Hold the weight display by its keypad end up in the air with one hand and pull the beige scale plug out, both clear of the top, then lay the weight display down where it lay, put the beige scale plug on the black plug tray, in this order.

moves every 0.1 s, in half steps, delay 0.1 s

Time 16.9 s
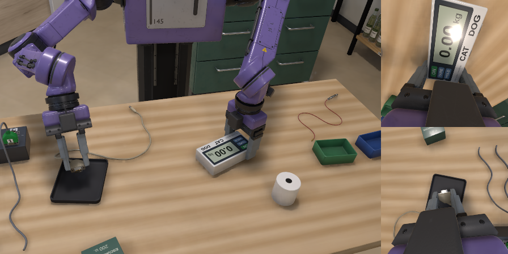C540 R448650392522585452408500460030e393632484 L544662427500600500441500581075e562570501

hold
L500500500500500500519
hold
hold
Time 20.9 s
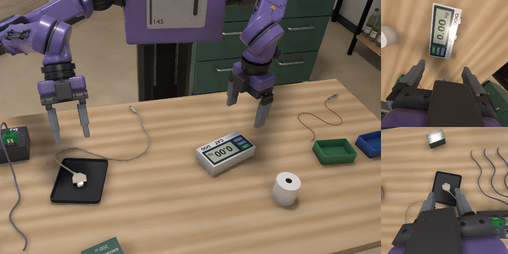C540 R446636399521584450408499461050e385621486 L545638433500600500441500581094e565557511

hold
hold
hold
hold
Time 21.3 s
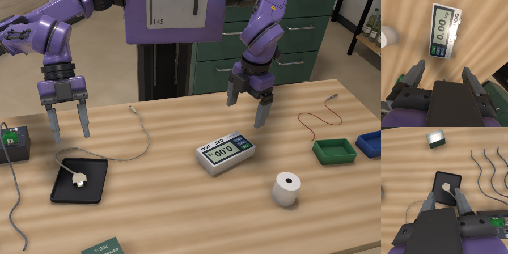C540 R446636399521584450408499461050e385621486 L545638433500600500441500581094e565557511

done
